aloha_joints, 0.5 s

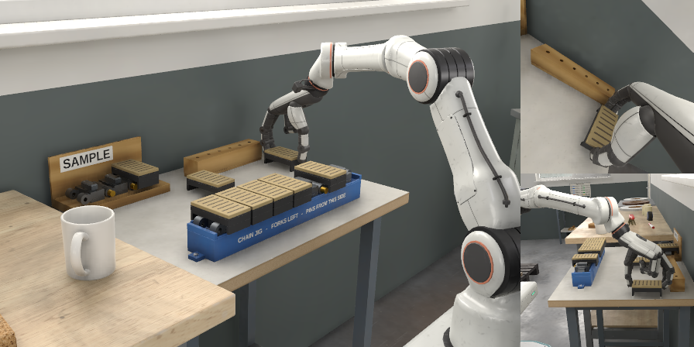R joints 26 33 67 3 54 -44, 769 -268 41, 0 0 -100, 100 -8 0, 96, tips 22 9 177, 34 126 178, 9 127 178, -14 57 88, -30 56 79. Torso joints 310. Base. Camera -295 1049 538, 63 -71 -32, -75 -66 2
[0.450, 0.580, 1.162, 0.050, 0.948, -0.764, 0.70, 0.022, 0.009, 0.177, 0.034, 0.126, 0.178, 0.009, 0.127, 0.178, -0.014, 0.057, 0.088, -0.030, 0.056, 0.079, 0.310, 0.000, 0.000, 0.000]

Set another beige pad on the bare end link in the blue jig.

[0.450, 0.566, 1.140, 0.029, 0.987, -0.762, 0.60, 0.024, 0.043, 0.174, 0.033, 0.109, 0.178, 0.009, 0.109, 0.176, -0.014, 0.059, 0.081, -0.030, 0.058, 0.074, 0.310, 0.000, 0.000, 0.000]
